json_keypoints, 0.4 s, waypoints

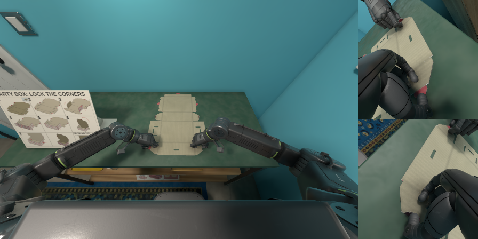R 375 -109 2, -1 -20 -98, 9 98 -20, 13, tips 15 22 90, 14 57 92, 5 37 62, -8 34 55, -18 33 50. L 378 152 -2, 1 -6 -100, -8 100 -6, 12, tips 14 -22 90, 14 -56 91, 5 -37 62, -9 -34 56, -18 -33 50. Base. Head 0 54. Camera 123 0 605, 59 0 -81, 0 -100 0
{"right": {"points": [376.7, -85.3, 120.1, 373.6, -124.7, 5.6, 376.6, -92.8, -0.7], "thumb": [14.5, 21.6, 90.5], "index": [14.2, 57.1, 91.6], "middle": [4.9, 36.6, 62.3], "ring": [-8.5, 34.1, 55.2], "little": [-17.6, 32.8, 50.1]}, "left": {"points": [377.0, 158.3, 117.6, 376.5, 167.6, -3.2, 379.0, 135.6, -1.3], "thumb": [14.0, -22.0, 90.1], "index": [14.4, -56.4, 91.0], "middle": [5.4, -37.0, 62.5], "ring": [-8.6, -34.3, 55.6], "little": [-18.0, -32.6, 49.9]}, "base": [0.0, 0.0, 0.000], "head": [0.000, 0.943]}

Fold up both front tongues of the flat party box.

{"right": {"points": [377.1, -83.7, 114.7, 373.5, -127.6, 1.3, 377.1, -89.4, -6.8], "thumb": [14.8, 22.0, 90.5], "index": [11.3, 69.7, 96.0], "middle": [5.5, 36.1, 62.9], "ring": [-8.6, 34.2, 55.0], "little": [-18.1, 32.8, 50.2]}, "left": {"points": [378.9, 147.7, 114.7, 377.8, 162.8, -5.5, 380.3, 130.4, -5.2], "thumb": [14.3, -22.0, 90.9], "index": [14.0, -56.9, 91.4], "middle": [5.4, -37.1, 62.5], "ring": [-8.7, -33.9, 55.2], "little": [-18.1, -32.1, 50.5]}, "base": [0.2, 0.0, 0.000], "head": [0.000, 0.941]}
